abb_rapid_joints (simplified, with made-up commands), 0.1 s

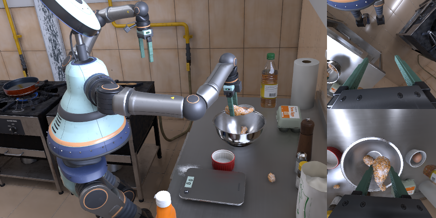R joints 81 47 -68 80 -102 96 -94, 549 -305 143, 16 3 -99, 81 56 15, 44. L joints 131 33 -99 99 -54 98 -114, 376 128 313, 0 0 -100, 0 100 0, 80. Torso joints 346. Camera -263 -1259 799, 40 80 -45, 87 -49 -9
T_ROB_R: MoveAbsJ [81.5,47.0,-67.7,79.8,-102.1,95.6,-94.4], v10, fine, tool0;
T_ROB_R: g_MoveTo 44.3;
T_ROB_L: MoveAbsJ [130.6,33.3,-98.7,99.3,-54.5,98.5,-114.0], v10, fine, tool0;
T_ROB_L: g_MoveTo 80.0;
Set_torso [346.4];

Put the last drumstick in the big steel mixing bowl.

T_ROB_R: MoveAbsJ [78.6,47.2,-68.4,81.0,-103.3,92.6,-93.4], v150, fine, tool0;
T_ROB_R: g_MoveTo 42.6;
